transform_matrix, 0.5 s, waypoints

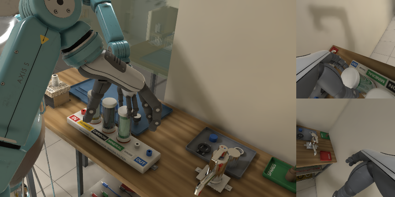R 418 -302 466, 0 0 -100, 100 -1 0, 96, tips 15 -12 123, 21 106 124, 4 106 125. L 429 145 174, 1 0 -100, -50 87 0, 60, tips 15 -9 125, 24 -84 126, 6 -84 125. Base. Camera 425 -706 771, 8 84 -53, 99 -3 10
right matrix: 0.008 1.000 0.000 0.418 1.000 -0.008 -0.001 -0.302 -0.001 0.000 -1.000 0.466; gripper: 0.096; thumb: 0.015 -0.012 0.123; index: 0.021 0.106 0.124; middle: 0.004 0.106 0.125
left matrix: -0.865 -0.501 0.006 0.429 -0.501 0.866 -0.002 0.145 -0.004 -0.005 -1.000 0.174; gripper: 0.060; thumb: 0.015 -0.009 0.125; index: 0.024 -0.084 0.126; middle: 0.006 -0.084 0.125
base: 0.000 0.000 0.000

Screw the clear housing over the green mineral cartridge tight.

right matrix: 0.008 1.000 0.001 0.418 1.000 -0.008 -0.001 -0.302 -0.001 0.001 -1.000 0.466
left matrix: -0.454 -0.891 -0.001 0.428 -0.891 0.454 -0.005 0.144 0.005 -0.002 -1.000 0.173; middle: 0.006 -0.084 0.126
